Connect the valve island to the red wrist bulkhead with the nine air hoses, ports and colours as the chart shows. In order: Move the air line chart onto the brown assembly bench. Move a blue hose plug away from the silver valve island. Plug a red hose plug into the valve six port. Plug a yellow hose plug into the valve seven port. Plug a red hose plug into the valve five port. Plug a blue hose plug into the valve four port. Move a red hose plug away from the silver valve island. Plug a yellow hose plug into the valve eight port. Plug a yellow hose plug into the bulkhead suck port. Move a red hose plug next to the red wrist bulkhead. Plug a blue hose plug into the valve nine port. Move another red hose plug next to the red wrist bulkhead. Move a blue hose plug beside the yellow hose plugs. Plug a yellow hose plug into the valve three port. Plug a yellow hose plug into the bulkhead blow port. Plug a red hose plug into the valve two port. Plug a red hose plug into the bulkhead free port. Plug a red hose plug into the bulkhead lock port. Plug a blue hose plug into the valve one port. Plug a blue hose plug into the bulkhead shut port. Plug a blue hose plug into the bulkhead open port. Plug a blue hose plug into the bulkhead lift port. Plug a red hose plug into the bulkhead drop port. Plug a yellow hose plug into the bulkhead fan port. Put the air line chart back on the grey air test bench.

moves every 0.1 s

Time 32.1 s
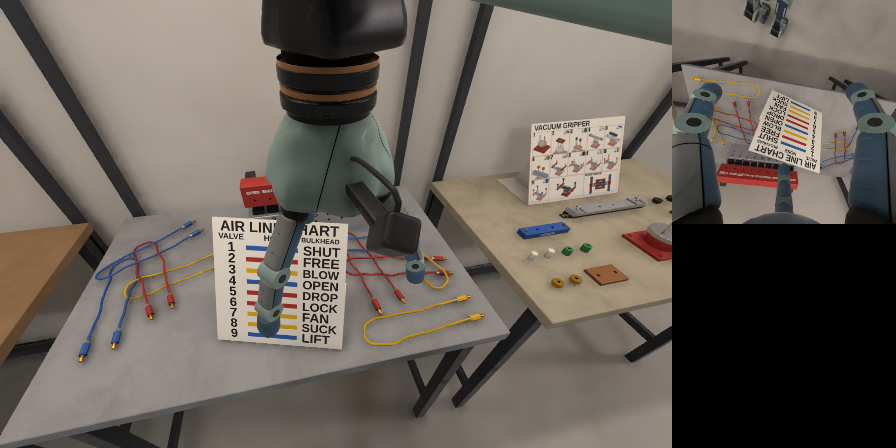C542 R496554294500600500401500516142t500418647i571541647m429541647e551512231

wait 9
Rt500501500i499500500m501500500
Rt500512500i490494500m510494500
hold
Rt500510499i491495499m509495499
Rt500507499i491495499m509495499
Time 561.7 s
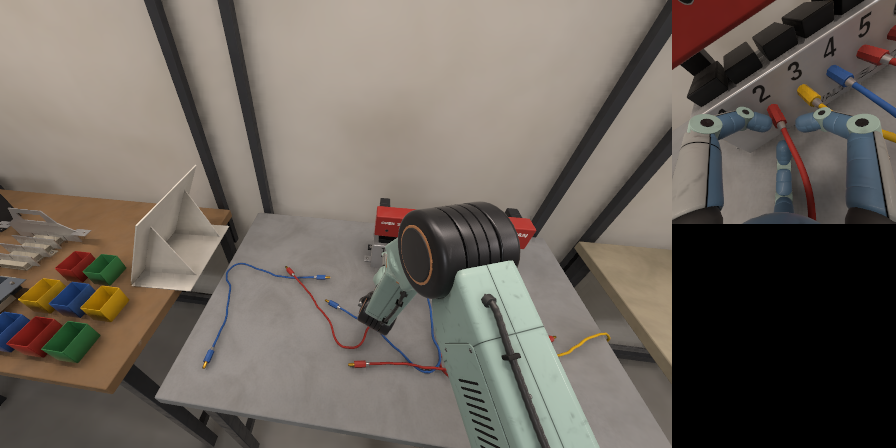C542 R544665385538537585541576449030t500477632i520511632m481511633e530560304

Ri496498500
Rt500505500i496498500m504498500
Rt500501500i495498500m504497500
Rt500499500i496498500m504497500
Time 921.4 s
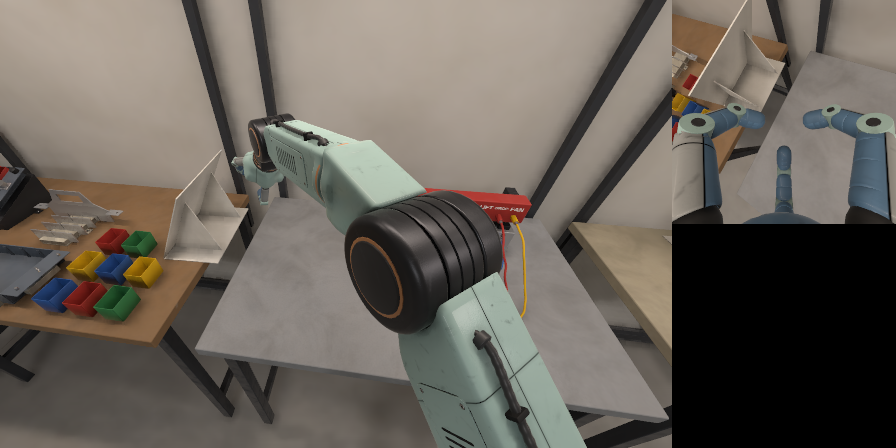C542 R448598401465572559586550490046t500469633i527515632m473516633e515547288

B516528500
B517531500
B518533500
B520535501
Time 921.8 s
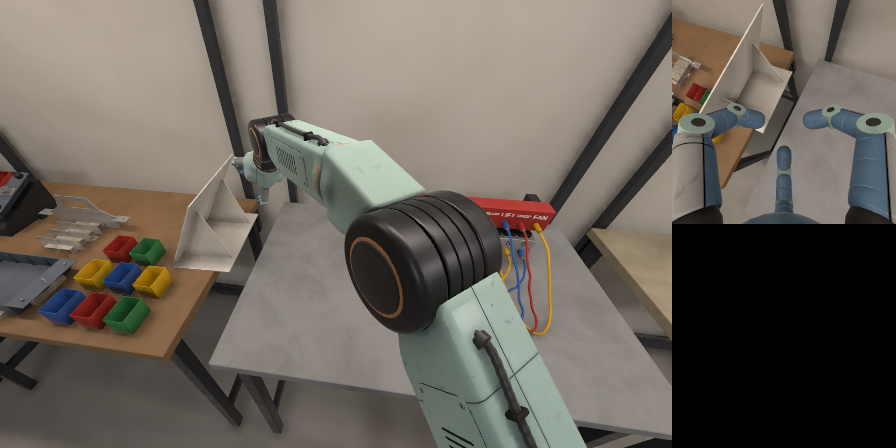C542 R448598401465572559586550490046t500469633i527515632m473516633e514547289

B520536501
B520536500
B521537500
B521537500
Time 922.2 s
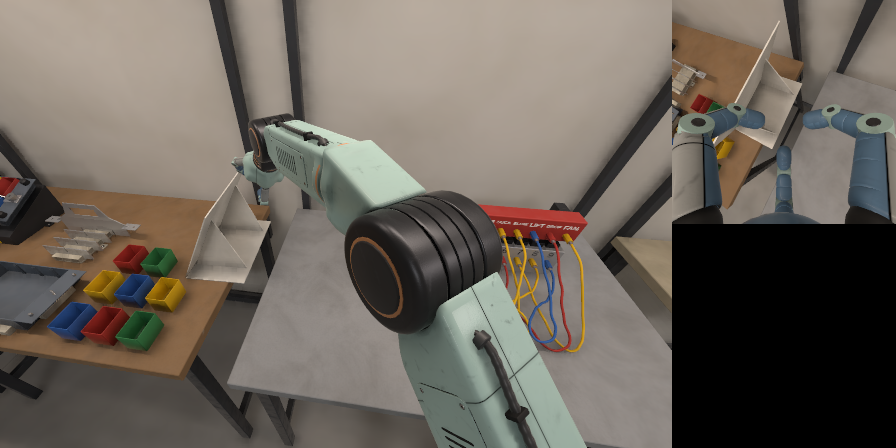C542 R448598401465572559586550490046t500469633i527515632m473516633e516547288

B520535500
B518533500
B517531500
B516528500
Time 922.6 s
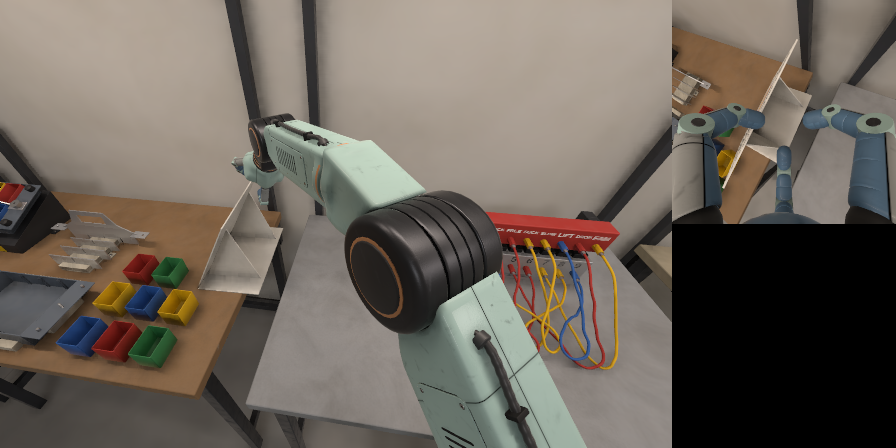C542 R448598401465572559586550490046t500469633i527515632m473516633e514547289

B514525500
B512521500
B510517500
B507513500
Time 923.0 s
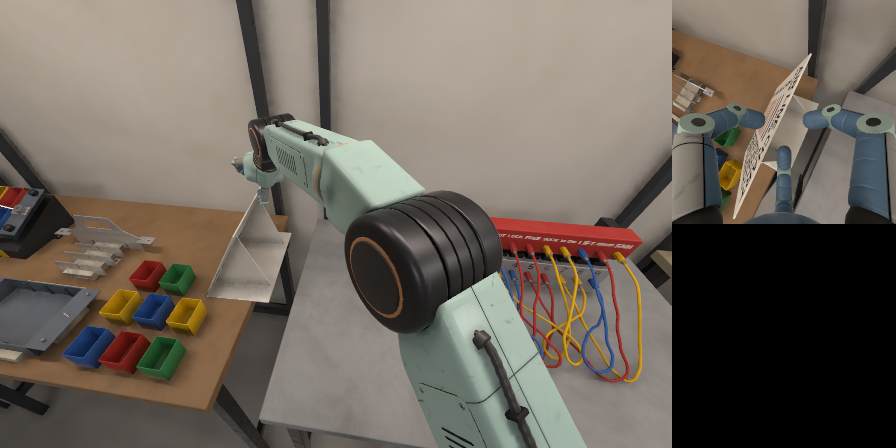C542 R449598401465573559586550490046t500469633i527515632m473516633e515547288

B504508500
B502504500
hold
hold
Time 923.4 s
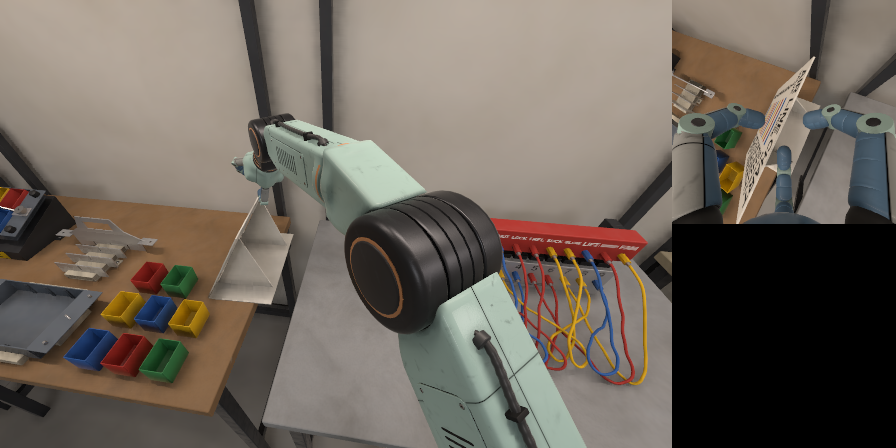C542 R448598401465573559586550490046t500469633i527515632m473516633e514547289

hold
hold
R503511498
R505522496
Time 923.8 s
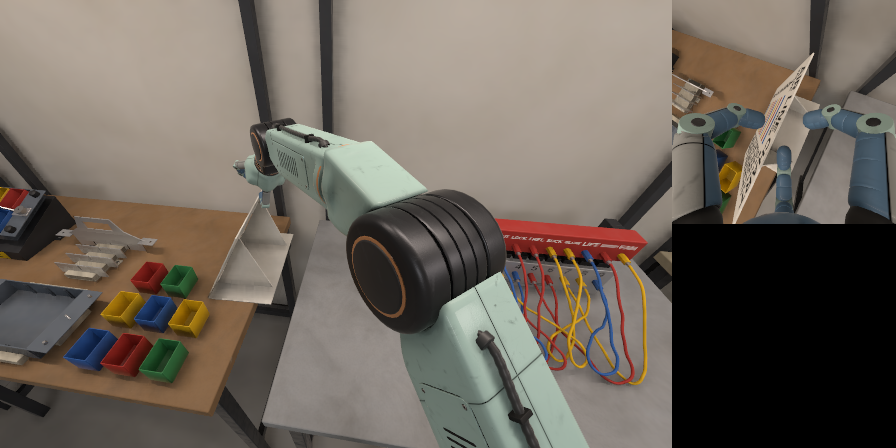C542 R449600401465573559586550490046t500469633i527515632m473516633e514547289

R498528498
R488530501
R483530502
R484526501
